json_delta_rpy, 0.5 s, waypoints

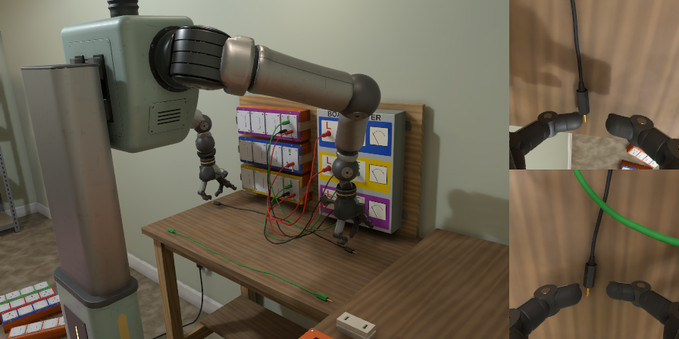R 569 -244 38, 7 0 -100, 100 4 7, 22, tips 0 -20 129, 23 103 129, 0 19 131, -23 101 130. L 571 402 36, 8 1 -100, -100 -2 -8, 21, tips 0 20 129, 23 -101 130, 0 -18 131, -23 -103 129. Base. Camera -456 -908 626, 67 69 -28, 70 -71 -6

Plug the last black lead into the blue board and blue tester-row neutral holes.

{"right": {"position": {"x": -0.1, "y": 5.3, "z": -33.7}, "rotation": {"roll": 0.3, "pitch": 0.1, "yaw": -12.3}, "thumb": {"thumb_x": 0.0, "thumb_y": -0.1, "thumb_z": 0.1}, "index": {"index_x": 0.0, "index_y": -0.1, "index_z": 0.1}, "middle": {"middle_x": 0.0, "middle_y": 0.1, "middle_z": -0.1}, "ring": {"ring_x": 0.0, "ring_y": 2.4, "ring_z": -2.4}}, "left": {"position": {"x": 18.1, "y": -8.4, "z": -31.3}, "rotation": {"roll": 0.3, "pitch": -0.2, "yaw": 8.3}, "thumb": {"thumb_x": 0.0, "thumb_y": 0.1, "thumb_z": 0.1}, "index": {"index_x": 0.0, "index_y": -1.8, "index_z": -1.1}, "middle": {"middle_x": 0.0, "middle_y": -0.1, "middle_z": -0.1}, "ring": {"ring_x": 0.0, "ring_y": 0.7, "ring_z": 0.5}}, "base": {"forward": 0.1, "left": 0.0, "turn_left": 0.0}}
